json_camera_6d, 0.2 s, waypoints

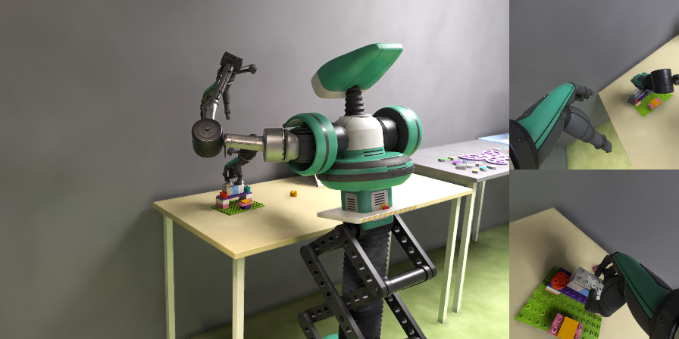R -95 66 2122, -5 97 22, -66 -20 73, 16, tips 15 25 106, 17 67 107, 7 45 63, -11 43 56, -22 42 51. L -129 -202 1847, -2 97 25, 57 21 -79, 96, tips 15 12 123, 21 -106 124, 4 -106 125, -13 -107 122, -28 -104 102. Base. Camera 1428, 2 -97 -25
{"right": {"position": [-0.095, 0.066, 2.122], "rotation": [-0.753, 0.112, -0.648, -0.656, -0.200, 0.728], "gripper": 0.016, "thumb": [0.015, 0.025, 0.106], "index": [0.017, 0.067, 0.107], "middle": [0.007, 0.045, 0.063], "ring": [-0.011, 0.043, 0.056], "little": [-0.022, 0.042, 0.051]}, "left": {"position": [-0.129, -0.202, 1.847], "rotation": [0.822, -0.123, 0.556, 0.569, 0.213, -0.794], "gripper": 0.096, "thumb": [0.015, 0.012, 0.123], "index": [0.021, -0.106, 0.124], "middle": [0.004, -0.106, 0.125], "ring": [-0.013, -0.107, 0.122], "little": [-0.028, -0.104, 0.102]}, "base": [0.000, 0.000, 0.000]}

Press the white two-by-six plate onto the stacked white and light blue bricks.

{"right": {"position": [-0.094, 0.078, 2.126], "rotation": [-0.755, 0.115, -0.645, -0.654, -0.191, 0.732], "gripper": 0.000, "thumb": [0.017, 0.037, 0.101], "index": [0.019, 0.053, 0.102], "middle": [0.007, 0.044, 0.063], "ring": [-0.011, 0.043, 0.056], "little": [-0.021, 0.041, 0.052]}, "left": {"position": [-0.130, -0.201, 1.848], "rotation": [0.822, -0.124, 0.556, 0.569, 0.211, -0.795], "gripper": 0.096, "thumb": [0.015, 0.012, 0.123], "index": [0.021, -0.106, 0.124], "middle": [0.004, -0.106, 0.125], "ring": [-0.013, -0.107, 0.122], "little": [-0.028, -0.104, 0.102]}, "base": [0.000, 0.000, 0.000]}
